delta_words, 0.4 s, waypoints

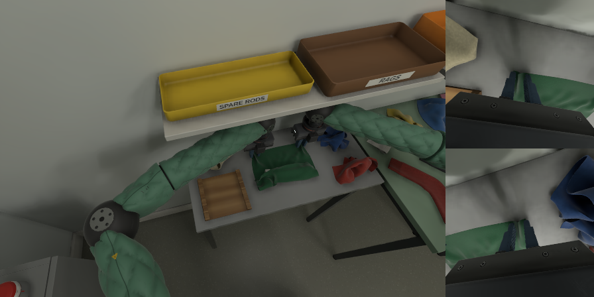R 304 735 471, 0 100 0, 98 0 22, 18. L 110 735 426, 0 100 0, 98 0 21, 18. Base. Camera 748, -2 85 52, 100 3 0

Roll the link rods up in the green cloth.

R right 1 down 2 tipaway 0 close 3 L left 1 down 4 tipaway 0 close 3 B500500500
